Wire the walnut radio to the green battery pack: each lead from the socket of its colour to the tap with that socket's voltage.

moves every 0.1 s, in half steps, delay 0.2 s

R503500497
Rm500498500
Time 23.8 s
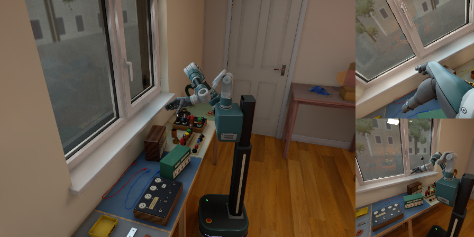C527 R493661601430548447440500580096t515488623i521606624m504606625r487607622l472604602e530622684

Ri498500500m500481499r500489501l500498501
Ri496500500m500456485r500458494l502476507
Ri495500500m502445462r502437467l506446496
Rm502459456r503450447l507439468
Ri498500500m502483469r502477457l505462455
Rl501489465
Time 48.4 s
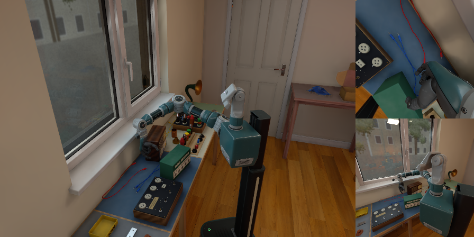C527 R461732586576564491436577503046t514505621i515588622m506544574r490541566l479539560e505668642

Rt501502498i500498496
R499502494500502504500t502507492i501492488
R497504488501502508500t502513486i501489486e500494496
R492510479499504514500t502511488i502490490
R487516471498506520500t501509493i501490496
R483522463499510528500t501506497i501494499
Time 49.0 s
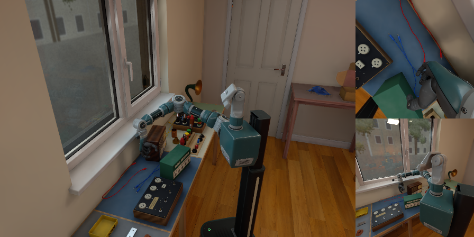C527 R460733584574567490433574504030t516516611i516577610m506544574r490541566l479539560e505667642

R480528456499512532500t500505499i500495500
R475532448499512538500t500506500i500497500
R473536442500512542500t500501499i501495498m500500499r500500499l500500499
R473538440498514544500t500497500i500498500m499500500r500499500l501500500
R472540438498514544500t500501500i500498500e483496469
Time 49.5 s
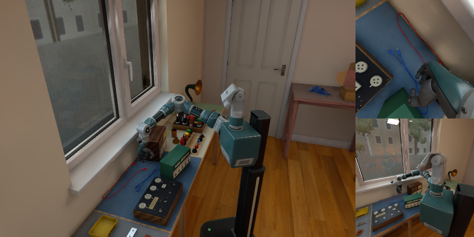C527 R454741573551584483416553510016t517525607i517568608m506544574r490541566l479539560e504667640

R473542440498512544500t501503500r500500501l500500501e479504464
R475542442500510542500t501504500e475526464
R477542450499508538500t501504498i501494498m501500499r500501499l500500499e475538466
R480540458499508532500t501510497i502489496m501500497r500500497l501500497
R485536467500506526500t500501500i500499500m501500500r499500500l501500500
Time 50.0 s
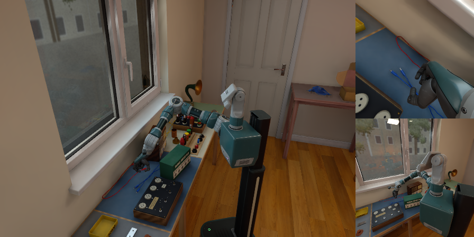C527 R445753557514597479404518519013t517527606i517566607m506544574r490540566l479539560e498670631

R490530475500504520500i499505502r500500501l500500501
R495522484499504512500t499495502m500500502
R497518492501502506500
R500510496
hold
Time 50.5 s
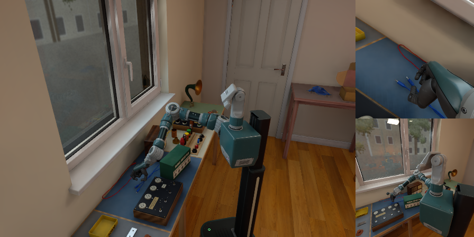C527 R440761551496597478403501523011t517529606i517565608m507543574r490540566l479539559e495676625

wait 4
R502496500
hold
hold
hold
R499506492
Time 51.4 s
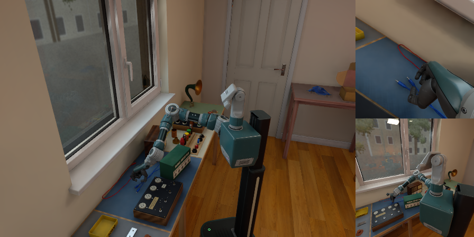C527 R440762551495597478403501523012t517528606i517566608m507543574r490540566l479539560e495676625

R496512482
R495520470500500502500
R495526464
R495530466
R496530474
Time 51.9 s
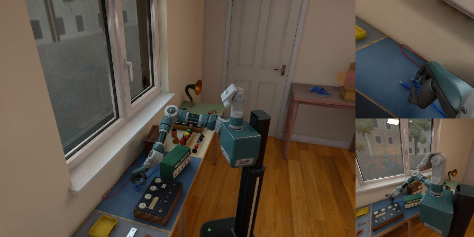C527 R439766545495597478403500523012t517528606i517566608m507543574r490540566l479539560e493679620

R499530486
R502528496
R502520500
R502514500
R502506500
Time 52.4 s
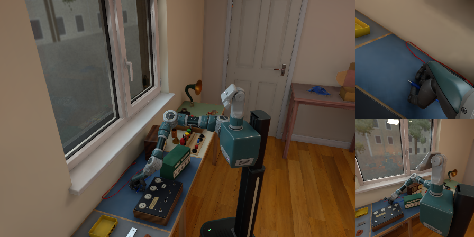C527 R438773542495597478403500523012t517528606i517566608m507543574r490540566l479539560e491685615

R504500502
R504500504
R505500506
R505500508
R505500506t500500501
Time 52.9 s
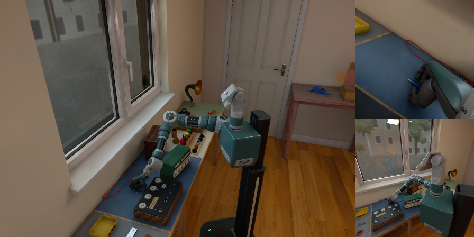C527 R438774543495597478403500523011t518528606i517566608m507543574r490540566l479539560e492685616

hold
R502500500
hold
hold
R502498500t499502500i500498500
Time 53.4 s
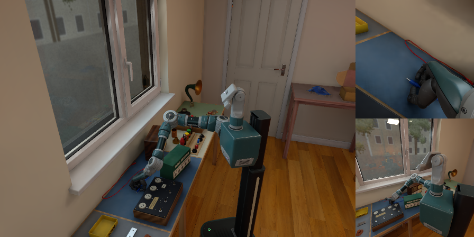C527 R439774544495597478403500523011t518528607i517566608m507543574r490540566l479539560e492685617

R502496500t499505500i500495500
Ri501495500
Ri500495500
Ri500495500
Rt500501500i500495500
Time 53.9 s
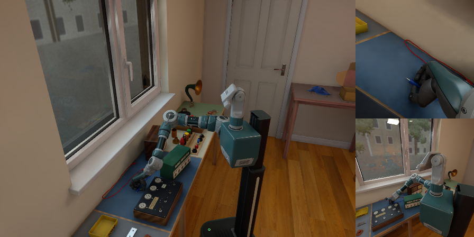C527 R439774544495597478403500523004t517533607i518561608m507543574r490540566l479539560e492685617

Rt501502500i501495500
Rt500503500i500497500
Rt501503498i501497498
Rt501510494i502490493m500500497r500500498l500500498
Rt502516490i503484489r500500497l501500497
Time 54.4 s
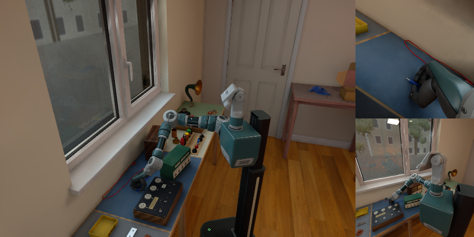C527 R439774544495597478403500523000t517534607i518556608m507543574r490540566l479539560e492685617

Rt502517490i504484489m500500497
Rt502517490i504482489m500500497r500500497l501501497
Rt502517490m500500497r500500497
Ri504483488m500500497l500500498
Ri504483487m500500497r499500497l500500498
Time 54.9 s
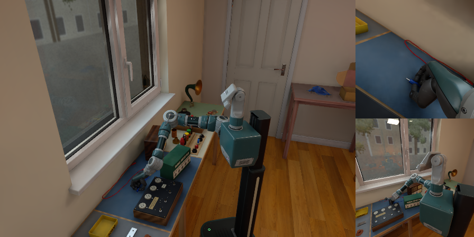C527 R439774544495597478403500523000t518536605i519555608m507544569r491540561l479540555e492685617

hold
Rm500500497r500501497l500501498
R502496498
R502486498
R504472500500502500500m500501498r499501499l500501499
R509450507498506500500e505468514
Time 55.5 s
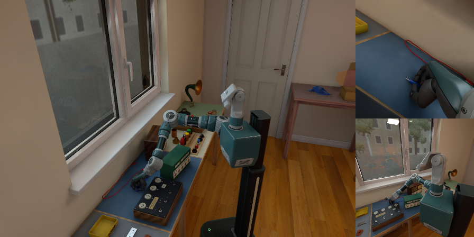C527 R439773544495597478403500523000t518536606i519555608m507544565r490541558l479541552e492684617

R514430517496510498500e510456525
R523414532494516497500r500501499l500500499e520448548
R532406545491522495500e527450560
R539404559487528493500e536452569
R544404564487530491500
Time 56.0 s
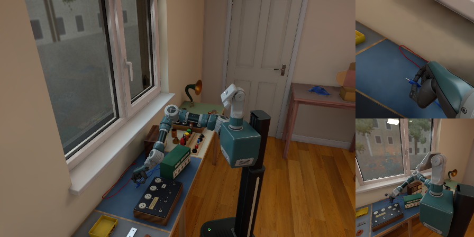C527 R442757549494597475405502532000t518536606i519555608m507545563r490542556l478542551e496673626

R546406568487532491500
R546408568485534491500
R548414570485534493500
R551422574487534493500
R553438580485534493500e569494574
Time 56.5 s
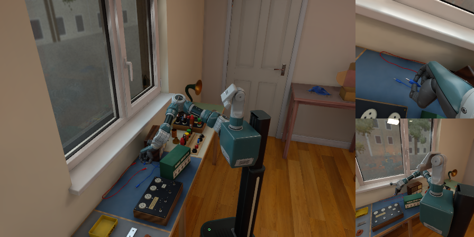C527 R453732566491593465419514556000t518536606i519555608m507545563r490542556l478541551e510664647

R558456587486534495500
R565476597486534497500
R569490600484536497500
R571500602484536497500
R572502604486536499500
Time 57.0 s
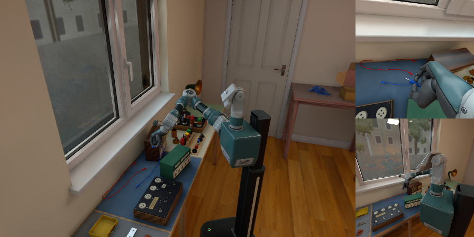C527 R467720589482588457440525576000t518536606i519555608m507545563r490542556l478541551e531669668

R570504604486536499500
R569508602484536499500
R567518596484536499500t502517491i504482486e629610525
R564532591486536501500
R560550583486534501500
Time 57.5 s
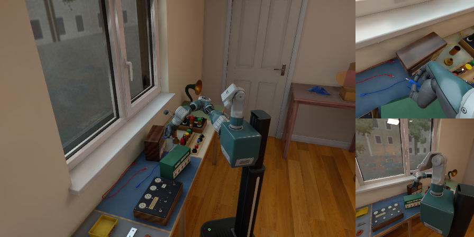C527 R484720617467581452466538586000t518536606i519555608m507545563r490542556l478541551e563693681

R553564574488534503500
R541568559490530503500e608568470
R528562544492524503500e582550471
R514546527496514500500e553528481
R507530515498508500500
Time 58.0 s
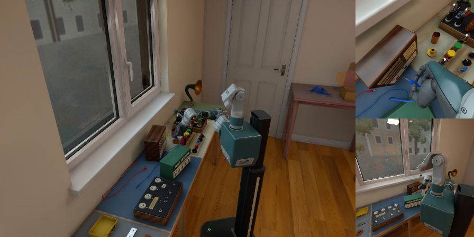C527 R497735636452575454491548587000t518536606i519555608m507545563r490542556l478541551e592713676

hold
hold
hold
R500500498
hold
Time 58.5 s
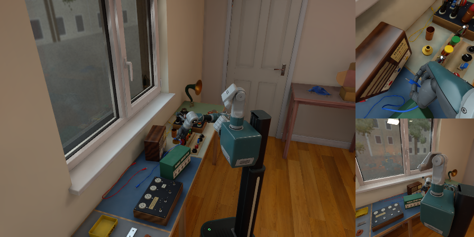C527 R498740640449574455495549587000t518536606i519555608m507545563r490542556l478541551e595715675

hold
R492506499501502494500
R482518500503502488500
R466532501506504477500
R452546504507506467500e390420532
